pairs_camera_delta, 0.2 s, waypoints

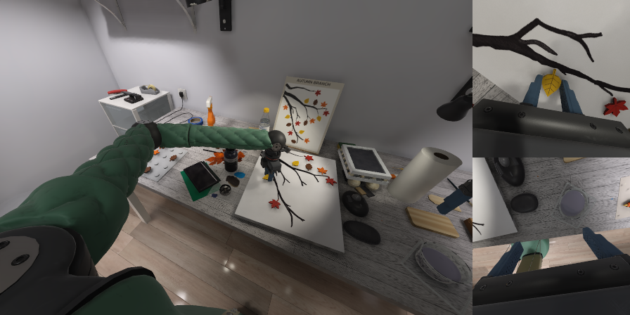R 559 137 382, 1 75 66, 93 23 -27, 110. L 158 90 807, 0 76 65, 25 63 -73, 33. Base. Head 21 41. Camera 1397, 0 -75 -66

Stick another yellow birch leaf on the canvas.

R: position x=+0 y=+0 z=+0 | L: position x=+0 y=+4 z=+2 rotation rx=+0.1 ry=+0.0 rz=+0.0 grip=-10
